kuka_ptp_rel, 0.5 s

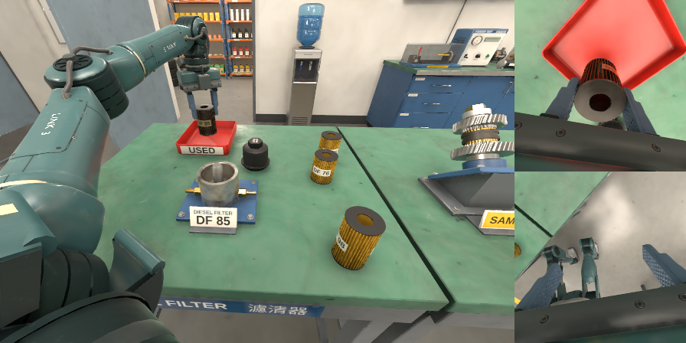R joints -15 135 41 95 -45 101 -148, 377 -298 251, 0 0 -100, 0 -100 0, 110. L joints 116 52 -107 46 -81 104 -122, 521 522 121, 0 -1 -100, 92 -40 0, 56. Torso joints 246. Base. Head 34 36. Camera 102 49 339, 67 45 -59, 55 -83 0

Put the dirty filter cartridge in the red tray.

R: PTP_REL {A1 -0.06, A2 0.08, A3 0.02, A4 -0.06, A5 0.02, A6 -0.01, A7 -0.01}
L: PTP_REL {A1 -1.16, A2 0.55, A3 0.11, A4 0.56, A5 0.03, A6 -1.22, A7 -0.06}
L: GRIP(46.6)
